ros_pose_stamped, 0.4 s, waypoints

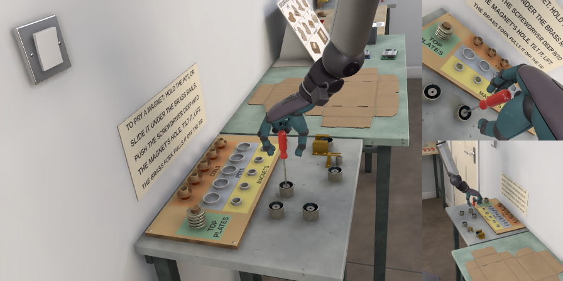R 521 1 104, 5 -3 -100, 99 9 5, 44, tips 15 17 124, 24 76 125, 6 77 125, -10 40 66, -22 39 59. Base. Camera 242 772 554, 46 -77 -44, -88 -44 -15
pose: {position: {x: 0.5210, y: 0.0015, z: 0.1036}, orientation: {x: 0.674, y: 0.739, z: 0.009, w: 0.029}}
gripper: {position: 0.0443}
thumb: {thumb_x: 0.0150, thumb_y: 0.0173, thumb_z: 0.1243}
index: {index_x: 0.0240, index_y: 0.0763, index_z: 0.1250}
middle: {middle_x: 0.0059, middle_y: 0.0769, middle_z: 0.1251}
ring: {ring_x: -0.0099, ring_y: 0.0405, ring_z: 0.0660}
little: {little_x: -0.0217, little_y: 0.0393, little_z: 0.0592}
base: {forward: 0.0000, left: 0.0000, turn_left: 0.000}

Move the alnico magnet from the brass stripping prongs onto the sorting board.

pose: {position: {x: 0.5140, y: -0.0593, z: 0.1065}, orientation: {x: 0.591, y: 0.806, z: 0.008, w: 0.024}}
gripper: {position: 0.0354}
thumb: {thumb_x: 0.0151, thumb_y: 0.0240, thumb_z: 0.1238}
index: {index_x: 0.0230, index_y: 0.0720, index_z: 0.1250}
middle: {middle_x: 0.0059, middle_y: 0.0720, middle_z: 0.1251}
ring: {ring_x: -0.0099, ring_y: 0.0404, ring_z: 0.0658}
little: {little_x: -0.0214, little_y: 0.0393, little_z: 0.0593}
base: {forward: -0.0003, left: -0.0004, turn_left: 0.000}
